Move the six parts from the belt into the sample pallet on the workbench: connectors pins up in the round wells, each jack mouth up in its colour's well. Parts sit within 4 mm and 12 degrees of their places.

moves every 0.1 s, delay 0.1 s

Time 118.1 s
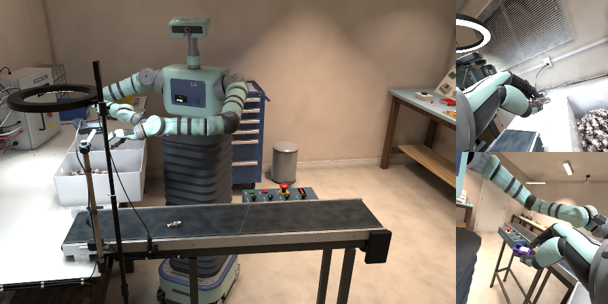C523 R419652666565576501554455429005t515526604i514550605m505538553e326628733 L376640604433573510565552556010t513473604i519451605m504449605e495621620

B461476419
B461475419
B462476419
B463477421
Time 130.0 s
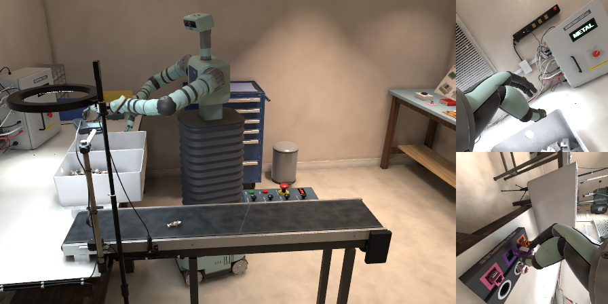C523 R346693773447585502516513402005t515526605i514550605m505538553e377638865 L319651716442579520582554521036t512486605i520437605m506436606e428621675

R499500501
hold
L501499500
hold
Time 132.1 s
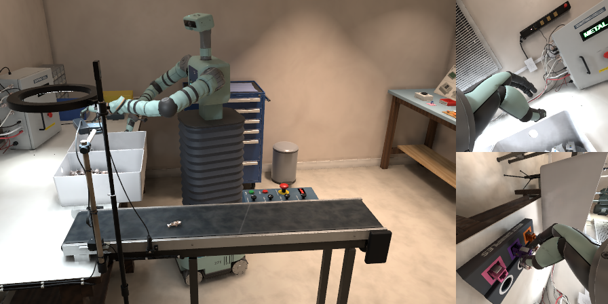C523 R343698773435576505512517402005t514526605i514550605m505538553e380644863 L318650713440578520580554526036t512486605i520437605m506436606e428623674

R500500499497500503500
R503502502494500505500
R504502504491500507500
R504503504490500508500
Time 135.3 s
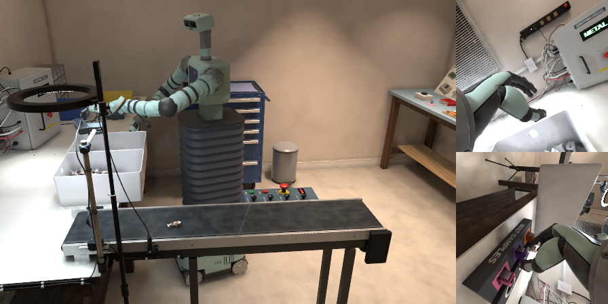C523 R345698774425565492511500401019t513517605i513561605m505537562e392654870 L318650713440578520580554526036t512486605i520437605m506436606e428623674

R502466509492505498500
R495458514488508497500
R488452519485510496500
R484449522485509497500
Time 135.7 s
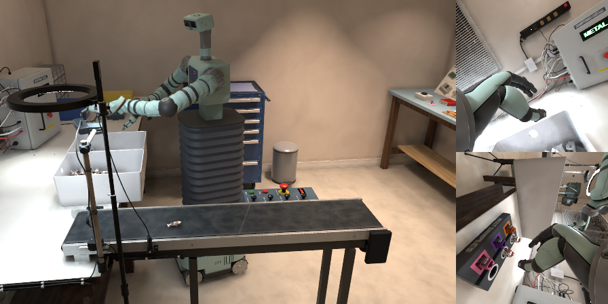C523 R343680780427567489499483402019t513517605i513561605m505537562e394650878 L318650713440578520580555526036t512486605i520437605m506436606e428623674

R482447523487508499500
R482448522490508502500
R483450521493507504500
R487458517496505505500
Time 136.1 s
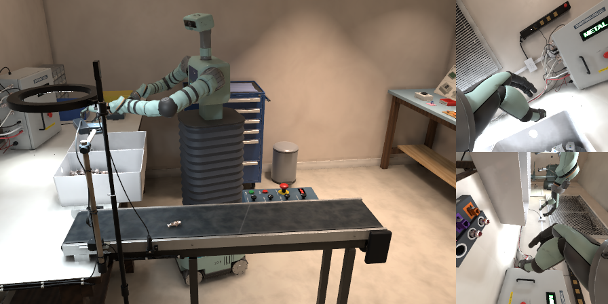C523 R335658790425564487489468406019t513517605i513561605m505537562e394641887 L318650713440578520580554526036t512486605i520437605m506436606e428623674

R491470512498503504500
R495482507499502503500
R499492502
R501497500
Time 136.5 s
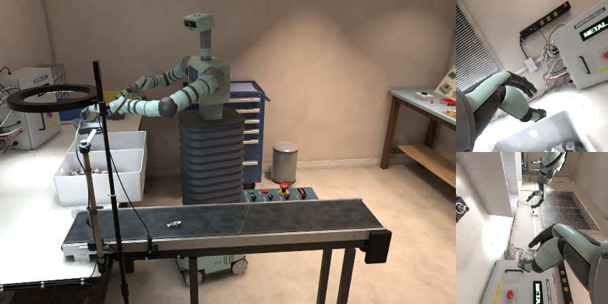C523 R332650793422561488487465407019t513517605i513561605m505537562e393637889 L318650713440578520580554526036t512486605i520437605m506436606e428623674

hold
hold
B501502503
B504507513
B509514528
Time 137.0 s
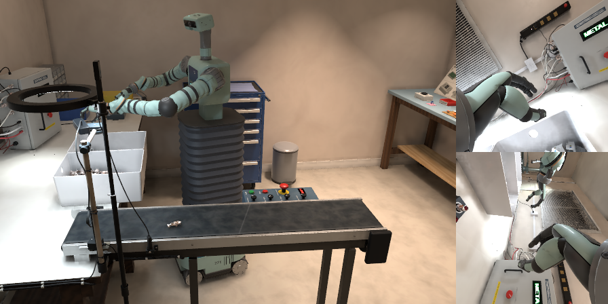C523 R332650792422561487488465407019t513517605i513561605m505537562e391637886 L319650711440578519580555526036t512486605i520437605m506436606e430623672

L501500495501500500500 B514522541
B517529552
B519534562
B521537569
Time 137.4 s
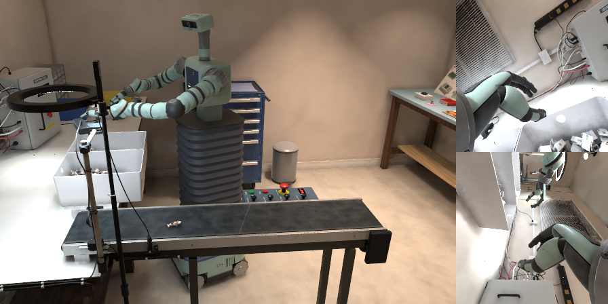C523 R330650767424561478499465406019t513517605i513561605m505537562e379637868 L326650685439578512576554535036t512486605i520437605m506436606e440623660

B522539571
B522539570
B520537567
B518533561
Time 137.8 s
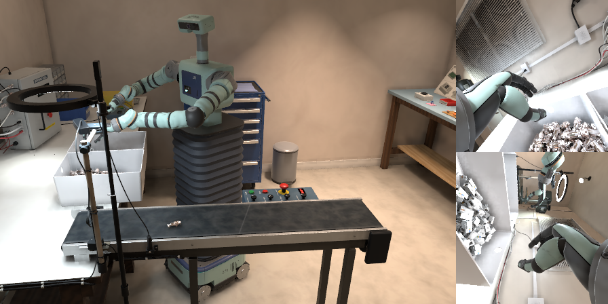C523 R336650713431561461521465409019t513517605i513561605m505537562e359637820 L352650633437578498566554553036t512486605i520437605m506436606e472623634

B516527551
B513521539
B508514526
B504506511
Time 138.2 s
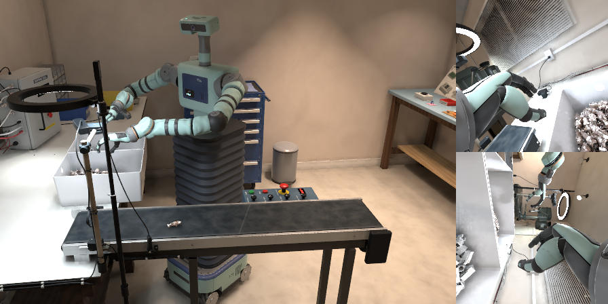C523 R347650682437561452534466412019t513517605i513561605m505537562e353637795 L374650605438578489557554562036t512486605i520437605m506436606e489623625

hold
hold
hold
hold
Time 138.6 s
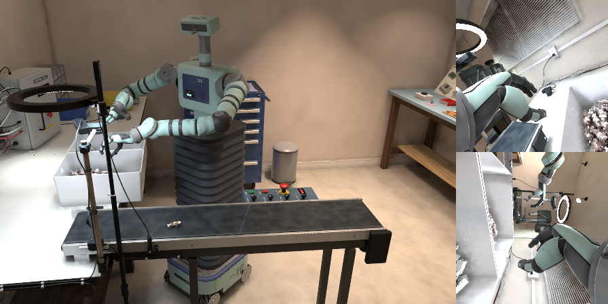C523 R347649681438561451535465413019t513517605i513561605m505537562e353637795 L375650604438578488557554562036t512486605i520437605m506436606e490623625

hold
hold
hold
hold
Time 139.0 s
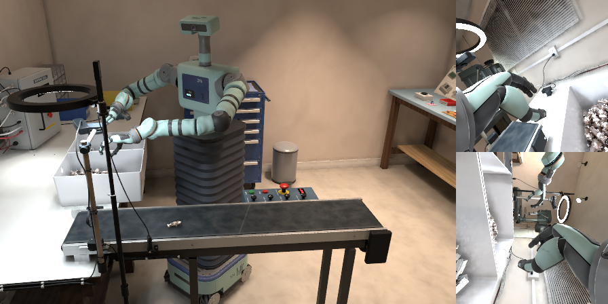C523 R347650680438561451535465413019t513517605i513561605m505537562e353637794 L375650603438578488557554562036t512486605i520437605m506436606e489623625

hold
L507501496503498502500
L516505489506496504500
L528510480510493507500
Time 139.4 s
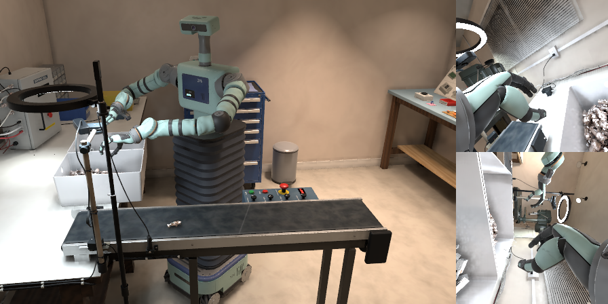C523 R347650681438561451535465413019t513517605i513561605m505537562e353637794 L376650603438577489555554564036t512486605i520437605m506436606e490623625

L538515473514490509500
L544516470515488509500e534517503
L546516469514486508500e533513503
L545516469512485506500
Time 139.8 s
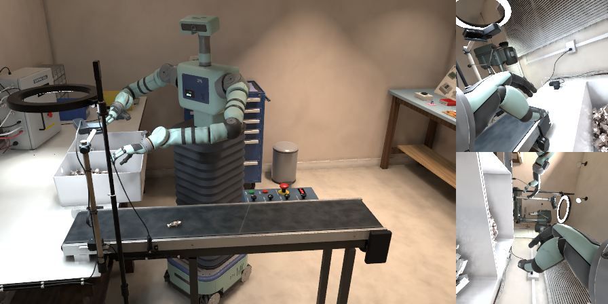C523 R347649681438561451535465413019t513517605i513561605m505537562e353637794 L393657591429570494537544582036t512486605i520437605m506436606e507632626

L544516469510485504500
L544515469509485502500
L544516469508485501500
L545517470507485500500e519502504
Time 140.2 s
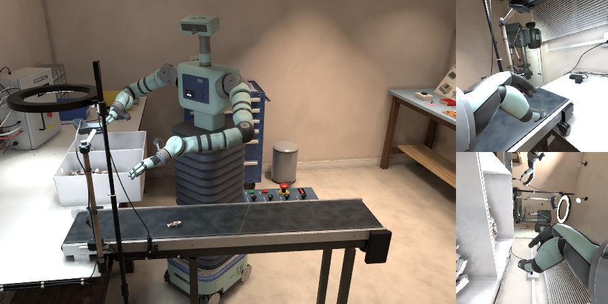C523 R347649681438561451535465413019t513517605i513561605m505537562e353637794 L410664578427568489517533593036t512486605i520437605m506436606e516635627

L545517471506485499500e517499503
L546516471505485499500e516500504
L546515473505486499500
L547514474504486498500
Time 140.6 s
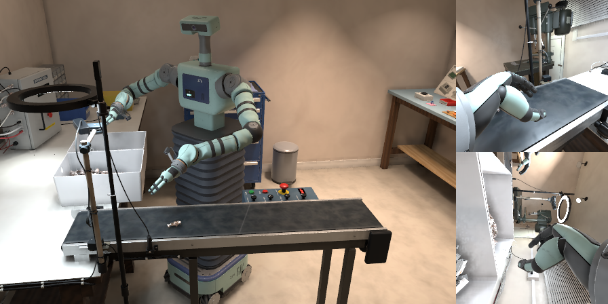C523 R347649681438561451535465413019t513517605i513561605m505537562e353637794 L430672564431570480496523597036t512486605i520437605m506436606e524636629

L547514475504486497500
L546513477504486497500e510498502
L543511481503487498500e510497502
L534508486502490498500
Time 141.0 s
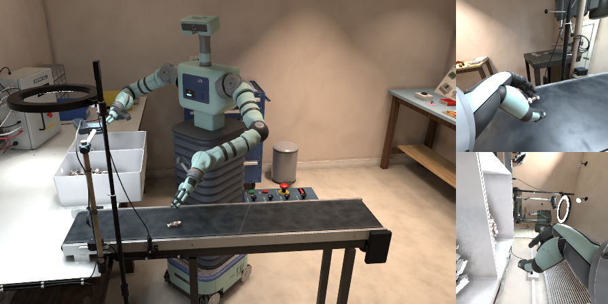C523 R347650681438561451535465413019t513517605i513561605m505537562e353637794 L453680551439574470474516595036t512486605i520437605m506436606e532635631

L521503492501494498500
L510501497500497499500
L503499500
hold
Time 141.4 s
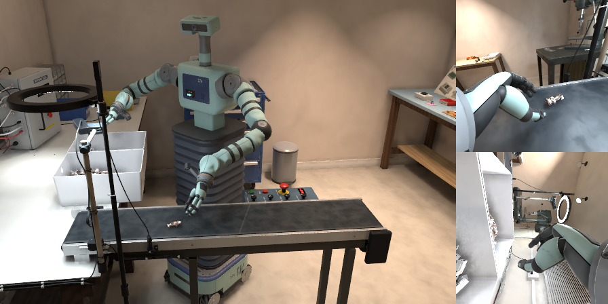C523 R347649681438561451535465413019t513517605i513561605m505537562e353637794 L461682547443575467466515593036t512486605i520437605m506436606e533635631

hold
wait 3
L500498502
hold
L500498501
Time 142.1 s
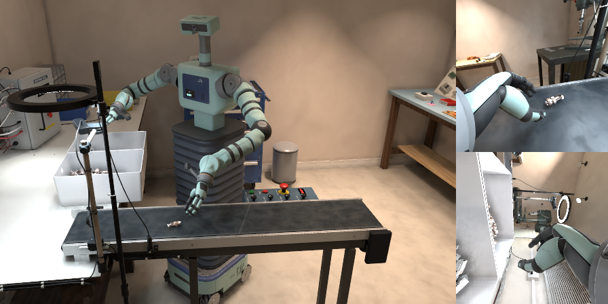C523 R347650681438561451535465413019t513517605i513561605m505537562e353637794 L461682548443575467466516593036t512486605i520437605m506436606e533635631

hold
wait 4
L497500498500499500500
L493503495500498500500
L489507491500497500500
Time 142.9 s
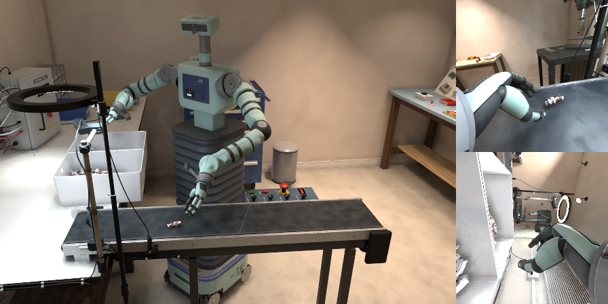C523 R347649681438561451535465413019t513517605i513561605m505537562e353637794 L460682547443575466465515593036t512486605i520437605m506436606e530636631

L486509487500496500500
L486509489500497500500
L488509492499498500500
L492508496499498500500
